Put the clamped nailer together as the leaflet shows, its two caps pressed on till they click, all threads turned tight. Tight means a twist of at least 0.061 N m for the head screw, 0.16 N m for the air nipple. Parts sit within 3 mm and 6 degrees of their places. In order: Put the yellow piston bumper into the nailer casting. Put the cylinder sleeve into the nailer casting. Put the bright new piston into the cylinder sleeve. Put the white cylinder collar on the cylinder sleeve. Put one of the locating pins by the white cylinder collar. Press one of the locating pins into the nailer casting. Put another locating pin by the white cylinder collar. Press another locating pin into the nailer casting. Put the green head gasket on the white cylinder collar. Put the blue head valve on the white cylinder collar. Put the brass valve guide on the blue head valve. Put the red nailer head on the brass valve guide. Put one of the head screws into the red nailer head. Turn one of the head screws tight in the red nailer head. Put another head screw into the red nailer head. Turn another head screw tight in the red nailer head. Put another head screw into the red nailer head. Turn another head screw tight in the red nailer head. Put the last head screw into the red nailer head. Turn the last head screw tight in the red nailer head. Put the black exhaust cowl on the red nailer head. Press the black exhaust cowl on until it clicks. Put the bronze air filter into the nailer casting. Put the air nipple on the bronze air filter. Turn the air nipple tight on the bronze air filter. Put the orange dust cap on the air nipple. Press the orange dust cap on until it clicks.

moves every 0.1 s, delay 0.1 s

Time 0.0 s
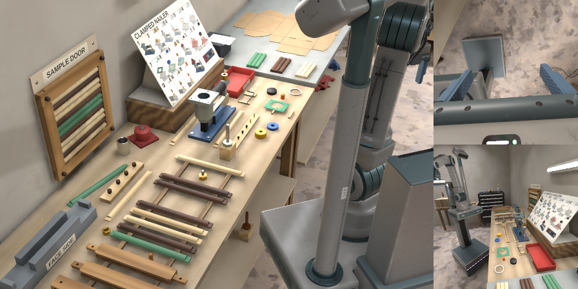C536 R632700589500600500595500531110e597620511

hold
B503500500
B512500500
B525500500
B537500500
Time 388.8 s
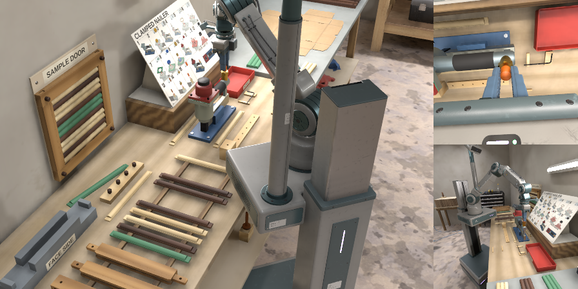C536 R507750706500600500541500591016e515653627

R500500500500500500511
hold
hold
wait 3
R500491500
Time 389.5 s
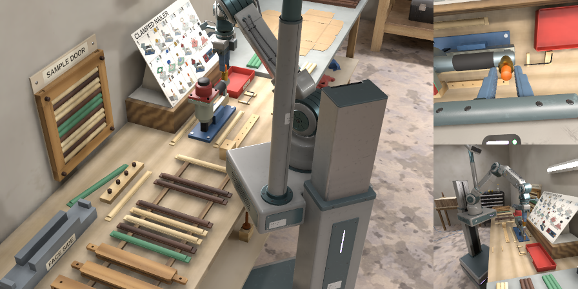C536 R507750706500600500541500591027e515653627

R500483500500500500473
R501485499
R501495499e498500498
hold
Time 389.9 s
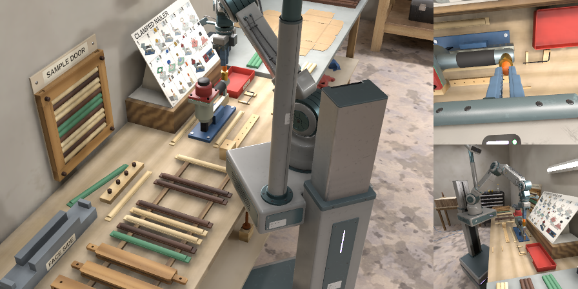C536 R507745706500600500541500591000e516651626

hold
R500502500
R501505500
R500505500
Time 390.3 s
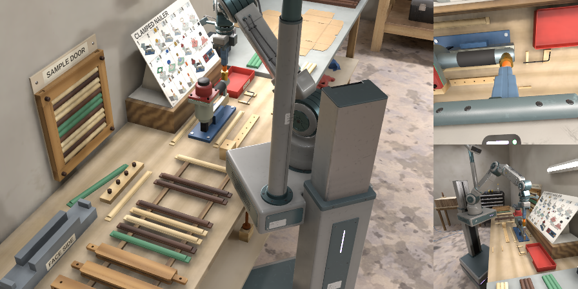C536 R507745706500600500541500591000e516652626

hold
hold
R500506500
R500511499
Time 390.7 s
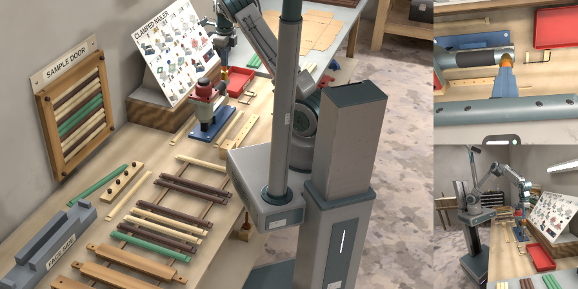C536 R507746706500600500541500591000e515652626

R500514499
R500516499
R500516499
hold
hold
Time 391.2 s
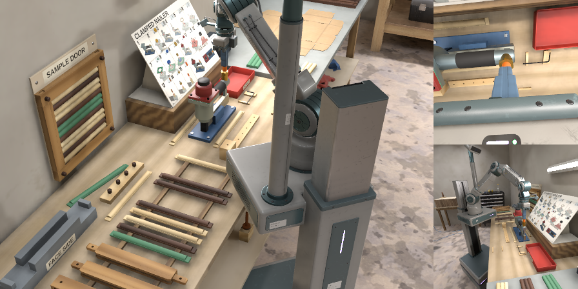C536 R507746706500600501541499591000e516652626

R500511499
R500506500
R500502500
R500495500499500500519
R501483500
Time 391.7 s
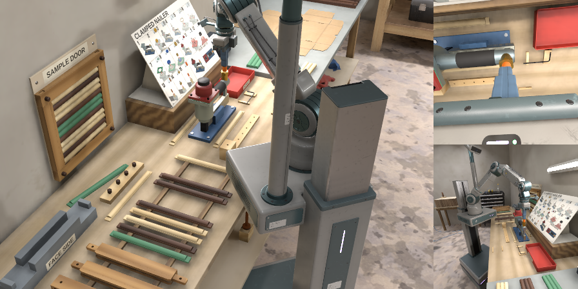C536 R507746706500600500541500591000e516652626

R502471500500500500540
R506463497500500500533e507486489
R511460495500500500540e510483486
R517462492500500500533e514481485
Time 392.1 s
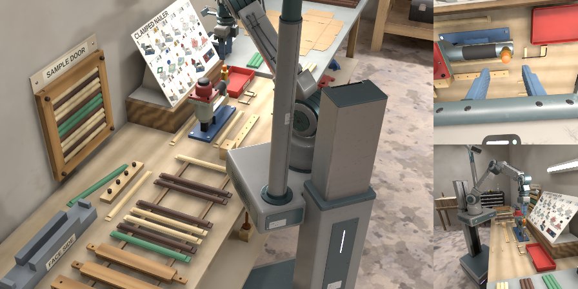C536 R509734705500600500541500591067e518648623

R521467491500500500530e516481486
R520472491e514484487
R517476492
R510486495
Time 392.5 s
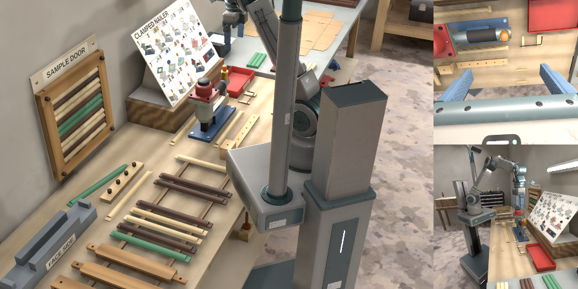C536 R516720702500600500541500591110e524641617

R504495498
hold
R500500501
hold
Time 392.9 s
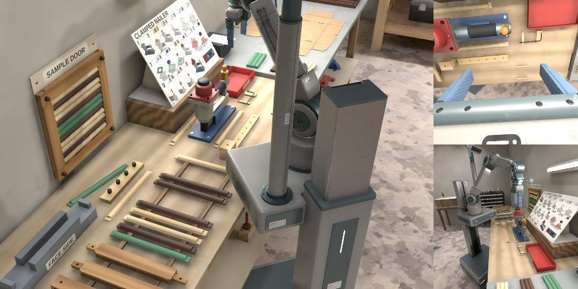C536 R518718701500600500541500591110e526639616

hold
hold
hold
hold
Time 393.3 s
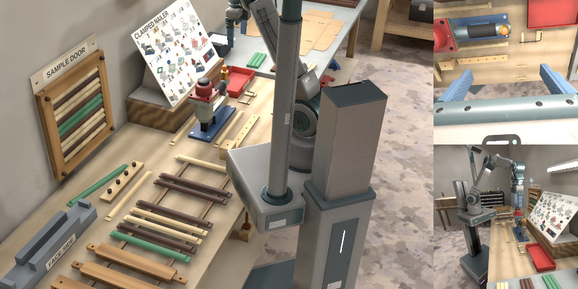C536 R518718701500600500541500591110e526639616

hold
hold
hold
hold
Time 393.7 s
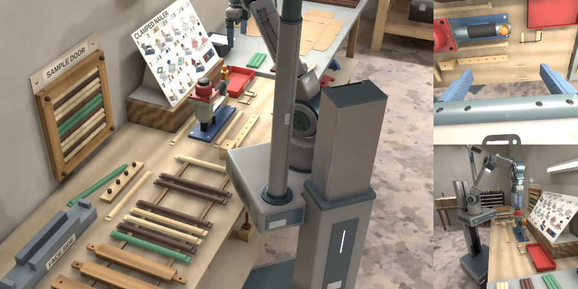C536 R518718701500600500541500591110e526639616

done
